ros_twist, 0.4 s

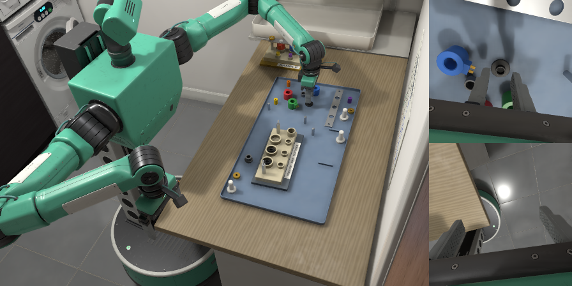R 440 -371 246, 0 0 -100, 0 -100 0, 110. L 531 435 42, 0 0 -100, 14 -99 0, 31. Base. Camera 956 -796 1161, -42 56 -72, 86 49 -12

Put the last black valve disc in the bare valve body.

right_twist: {linear: {x: 0.000, y: 0.000, z: 0.000}, angular: {x: 0.00, y: 0.00, z: 0.00}}
right_gripper: {position: 0.110}
left_twist: {linear: {x: 0.001, y: 0.001, z: -0.029}, angular: {x: 0.00, y: 0.00, z: 0.00}}
left_gripper: {position: 0.031}
cmd_vel: {linear: {x: 0.000, y: 0.000}, angular: {z: 0.000}}
